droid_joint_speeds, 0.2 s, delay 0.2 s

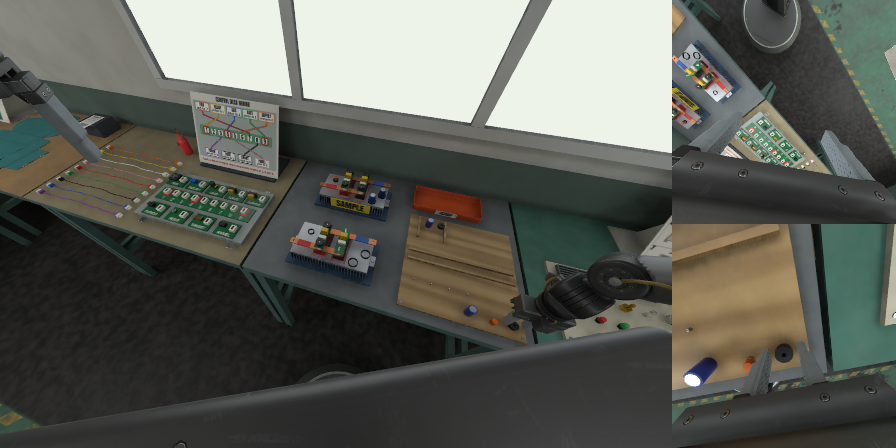R joints 76 90 -125 116 -44 -20 -46, 228 -536 855, 0 0 -100, -43 -90 0, 36. L joints 161 37 -130 114 -80 51 165, 400 320 1362, 0 0 -100, -22 98 0, 110. Torso joints 844. Base. Camera 124 -10 1532, 61 -8 -79, -14 -99 0

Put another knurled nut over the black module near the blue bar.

[-0.01, -0.02, 0.00, 0.00, 0.01, 0.00, 0.01, 0.67, 0.00, 0.00, 0.00, -0.01, 0.00, 0.00, 0.00, 0.00, 0.000, 0.000, 0.000, 0.00]
